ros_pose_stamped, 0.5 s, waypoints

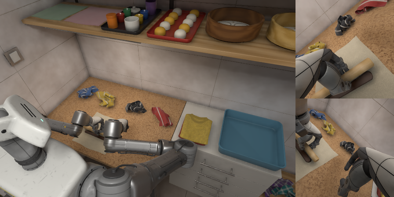R 433 -9 952, 0 0 -100, 95 30 0, 14, tips 16 30 122, 18 72 124, 7 47 80, -11 44 71. L 462 197 833, -15 0 -99, -99 0 15, 21, tips 15 -30 134, 26 -68 135, 8 -68 135, -11 -47 60. Base. Camera -33 -434 1806, 64 33 -69, 41 -91 -5
right_pose: {position: {x: 0.4334, y: -0.0091, z: 0.9523}, orientation: {x: 0.592, y: 0.806, z: 0.001, w: 0.001}}
right_gripper: {position: 0.0138}
right_thumb: {thumb_x: 0.0163, thumb_y: 0.0297, thumb_z: 0.1221}
right_index: {index_x: 0.0175, index_y: 0.0722, index_z: 0.1239}
right_middle: {middle_x: 0.0070, middle_y: 0.0471, middle_z: 0.0798}
right_ring: {ring_x: -0.0106, ring_y: 0.0438, ring_z: 0.0710}
left_pose: {position: {x: 0.4617, y: 0.1966, z: 0.8335}, orientation: {x: 0.706, y: -0.704, z: -0.053, w: 0.052}}
left_gripper: {position: 0.0212}
left_thumb: {thumb_x: 0.0153, thumb_y: -0.0303, thumb_z: 0.1339}
left_index: {index_x: 0.0262, index_y: -0.0675, index_z: 0.1354}
left_middle: {middle_x: 0.0077, middle_y: -0.0679, middle_z: 0.1350}
left_ring: {ring_x: -0.0107, ring_y: -0.0468, ring_z: 0.0603}
base: {forward: 0.0000, left: 0.0000, turn_left: 0.000}

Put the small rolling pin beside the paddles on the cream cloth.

right_pose: {position: {x: 0.4334, y: -0.0089, z: 0.9524}, orientation: {x: 0.592, y: 0.806, z: 0.001, w: 0.001}}
right_gripper: {position: 0.0135}
right_thumb: {thumb_x: 0.0164, thumb_y: 0.0296, thumb_z: 0.1220}
right_index: {index_x: 0.0174, index_y: 0.0717, index_z: 0.1238}
right_middle: {middle_x: 0.0070, middle_y: 0.0471, middle_z: 0.0796}
right_ring: {ring_x: -0.0107, ring_y: 0.0440, ring_z: 0.0708}
left_pose: {position: {x: 0.4615, y: 0.1966, z: 0.8252}, orientation: {x: 0.706, y: -0.704, z: -0.053, w: 0.052}}
left_gripper: {position: 0.0065}
left_thumb: {thumb_x: 0.0182, thumb_y: -0.0523, thumb_z: 0.1269}
left_index: {index_x: 0.0236, index_y: -0.0561, index_z: 0.1313}
left_middle: {middle_x: 0.0066, middle_y: -0.0562, middle_z: 0.1301}
left_ring: {ring_x: -0.0107, ring_y: -0.0469, ring_z: 0.0603}
base: {forward: -0.0001, left: 0.0000, turn_left: 0.000}
